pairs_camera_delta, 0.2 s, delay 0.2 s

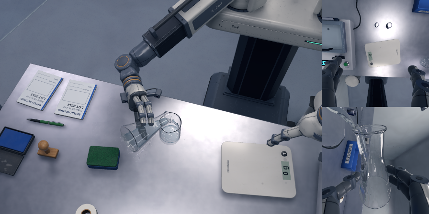R -45 58 976, 27 77 -57, 16 -62 -77, 50, tips 0 -37 145, 12 28 147, -12 32 147. L 330 99 782, 1 52 85, -96 -24 16, 126, tips 0 75 145, 12 -74 147, -12 -74 147. Camera 1017, -1 -52 -85

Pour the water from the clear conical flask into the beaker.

R: position x=+4 y=-9 z=-6 rotation rx=-4.1 ry=-4.6 rz=+2.9 grip=-14 thumb thumb_x=+0 thumb_y=+23 thumb_z=-5 index index_x=+0 index_y=-17 index_z=-5 middle middle_x=+0 middle_y=-19 middle_z=-4 | L: position x=+0 y=+0 z=+0 rotation rx=-0.1 ry=+0.0 rz=+0.0
